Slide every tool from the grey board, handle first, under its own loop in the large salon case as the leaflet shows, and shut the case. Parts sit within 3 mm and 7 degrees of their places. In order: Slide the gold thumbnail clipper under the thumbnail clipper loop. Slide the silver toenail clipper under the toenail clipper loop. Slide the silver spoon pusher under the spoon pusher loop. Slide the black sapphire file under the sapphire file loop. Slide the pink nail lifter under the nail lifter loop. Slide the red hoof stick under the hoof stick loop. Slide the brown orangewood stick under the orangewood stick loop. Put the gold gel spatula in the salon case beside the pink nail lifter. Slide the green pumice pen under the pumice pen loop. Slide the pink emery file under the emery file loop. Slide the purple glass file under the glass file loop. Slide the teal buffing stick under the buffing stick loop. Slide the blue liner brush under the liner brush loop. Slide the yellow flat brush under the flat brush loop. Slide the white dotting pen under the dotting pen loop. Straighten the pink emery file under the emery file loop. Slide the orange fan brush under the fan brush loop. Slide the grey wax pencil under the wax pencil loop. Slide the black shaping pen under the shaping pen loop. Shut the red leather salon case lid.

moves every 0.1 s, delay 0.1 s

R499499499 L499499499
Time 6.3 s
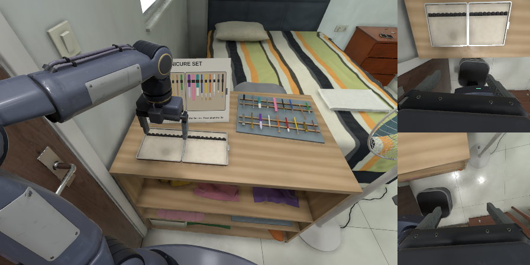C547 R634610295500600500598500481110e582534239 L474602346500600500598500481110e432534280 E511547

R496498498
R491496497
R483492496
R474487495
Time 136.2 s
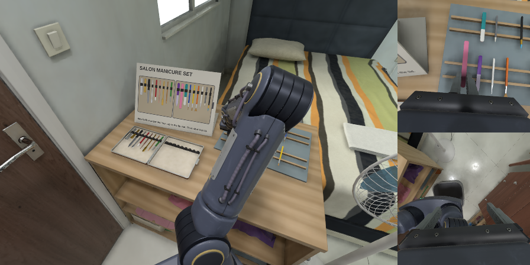C545 R587585197500600500539500408110e515537168 L536650400518590539591500458011e532544320 E567544

L445499482
L444500482500498500500
L445500483
L445500482
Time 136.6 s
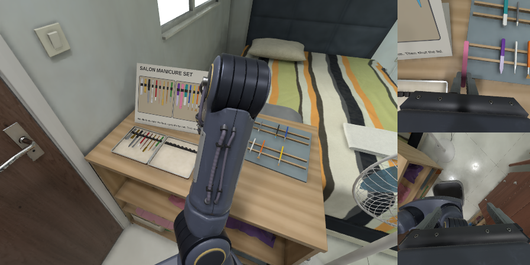C545 R587585197500600500539500408110e515537168 L514650393518590540592500460011e514538319 E567544

L446501483499499501500
L445502482499498501500
L445502482
L446502483500499500500
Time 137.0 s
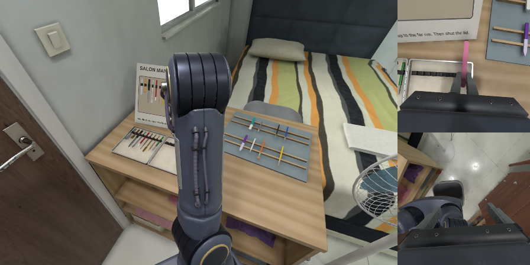C545 R587585197500600500539500408110e515537168 L492650386517590539592500461011e498536317 E567544

L445503483500499500500
L446504483
L449505484500499501500e510514529
L453507485
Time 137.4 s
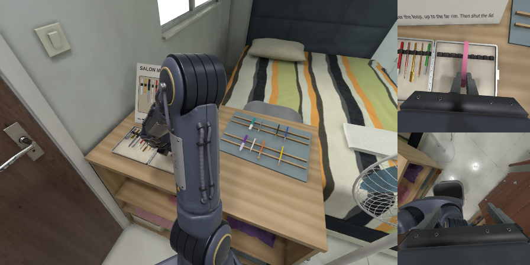C545 R587585197500600500539500408110e515537168 L468652378516590540593500462011e497539323 E567544

L462508488500499501500
L472509491500499500500
L484511494
L493512497
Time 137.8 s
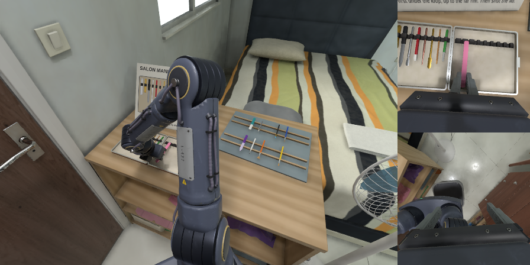C545 R587585197500600500539500408110e515537168 L456655374516591540593500463011e497544332 E567544

L499510499
hold
hold
hold
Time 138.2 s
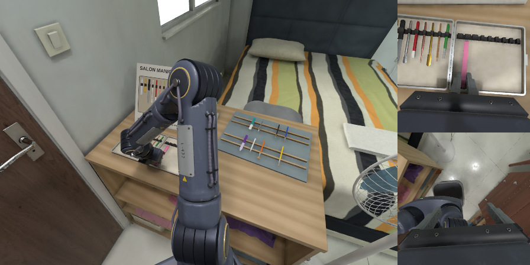C545 R587585197500600500539500408110e515537168 L455659374515591540593500463011e497548337 E567544

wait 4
L502502500
L504503501500499500500
hold
L502500501
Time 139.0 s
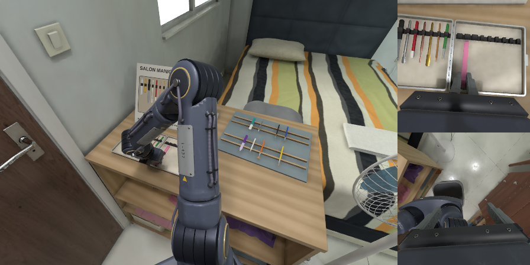C545 R587585197500600500539500408110e515537168 L456660374515591540593500464011e497548338 E567544

L502500503
L503500506
L504500508
L505499511
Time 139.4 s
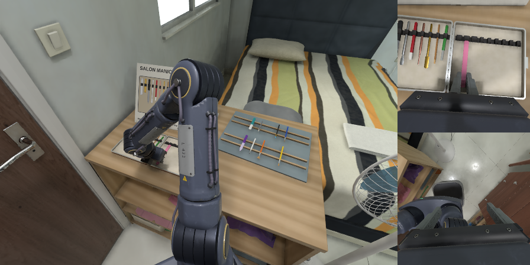C545 R587585197500600500539500408110e515537168 L457660376515591540593500464011e498548338 E567544

L506499513
L506499514
L506500514
L505499511
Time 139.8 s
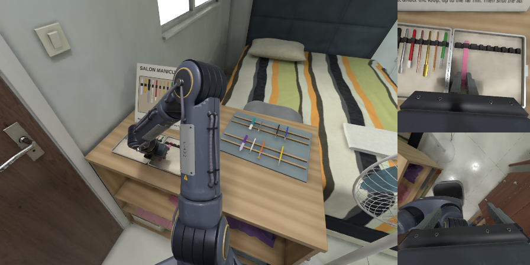C545 R587585197500600500539500408110e515537168 L459660381515591539593500464011e499549339 E567544

L503499506
hold
hold
L500499500500500500510
L500499499500500500504
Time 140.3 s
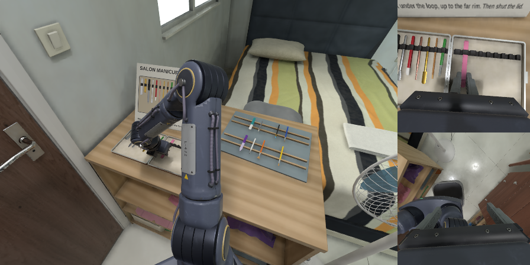C545 R587585197500600500539500408110e515537168 L460660384515591539593500464011e500549339 E567544

hold
hold
hold
hold
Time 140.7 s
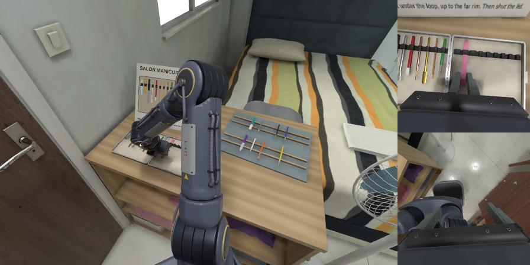C545 R587585197500600500539500408110e515537168 L460660384515591539593500464015e500549339 E567544

L500499500
L499494500
L501489499
L509486499
L519485500499500501500e507485479
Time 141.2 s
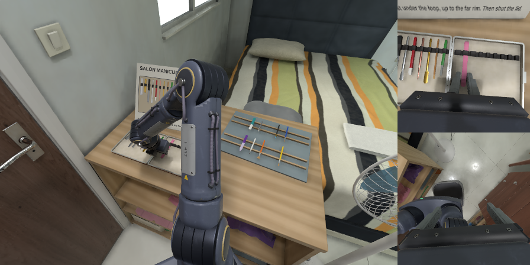C545 R587585197500600500539500408110e515537168 L460658384515591539593500464015e500548338 E567544

L532486501497501501500e510483474
L543489502496502502500e510483471
L549492501496502502500e510485473
L552493501496501502500e516489478
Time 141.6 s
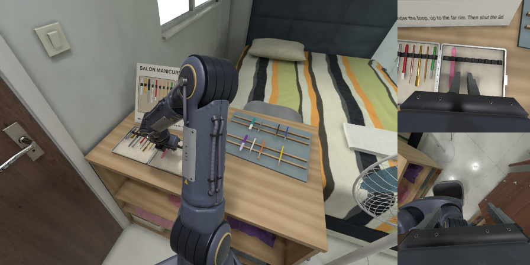C545 R587585197500600500539500408110e515537168 L471652384514592536593500463015e503541328 E567544

L552494502496501502500e525495485
L553495502496502502500e535500490
L554496502496502501500e541504492
L552497502496502501500
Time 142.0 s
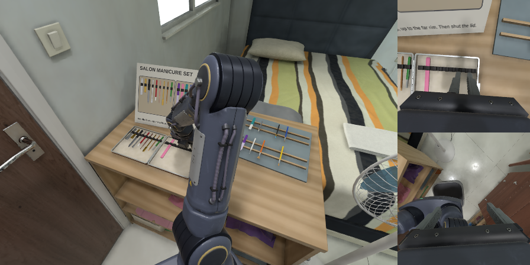C545 R587585197500600500539500408110e515537168 L493650385512595530592501461015e513539321 E567544

L552498502495502502500
L553498502495502502500
L553499502496502501500
L552499502496502501500e537515491
